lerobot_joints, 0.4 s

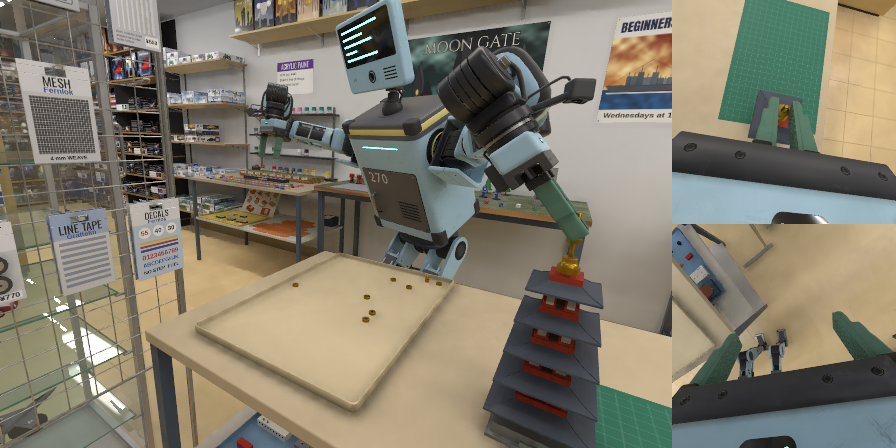R joints 132 60 -76 119 -79 104 -119, 438 -278 314, 17 0 -98, 0 -100 0, 110. L joints 142 54 -121 47 68 -97 -85, 518 718 290, -21 60 -77, 95 32 0, 14. Torso joints 403. Base. Camera 976 865 386, -58 -78 -25, -81 59 3
{"right_j1.pos": 131.7, "right_j2.pos": 59.6, "right_j3.pos": -76.5, "right_j4.pos": 119.1, "right_j5.pos": -79.0, "right_j6.pos": 103.9, "right_j7.pos": -118.6, "right_grip.pos": 100, "left_j1.pos": 141.5, "left_j2.pos": 54.4, "left_j3.pos": -120.6, "left_j4.pos": 47.1, "left_j5.pos": 67.9, "left_j6.pos": -97.1, "left_j7.pos": -85.2, "left_grip.pos": 12, "t1.pos": 403.0, "forward.pos": 0.0, "left.pos": 0.0, "turn_left.pos": 0.0}

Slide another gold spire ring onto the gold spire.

{"right_j1.pos": 131.7, "right_j2.pos": 59.6, "right_j3.pos": -76.5, "right_j4.pos": 119.1, "right_j5.pos": -79.0, "right_j6.pos": 103.9, "right_j7.pos": -118.6, "right_grip.pos": 100, "left_j1.pos": 140.5, "left_j2.pos": 55.0, "left_j3.pos": -120.3, "left_j4.pos": 48.1, "left_j5.pos": 67.8, "left_j6.pos": -96.4, "left_j7.pos": -84.2, "left_grip.pos": 0, "t1.pos": 403.0, "forward.pos": 0.0, "left.pos": -0.1, "turn_left.pos": 0.0}
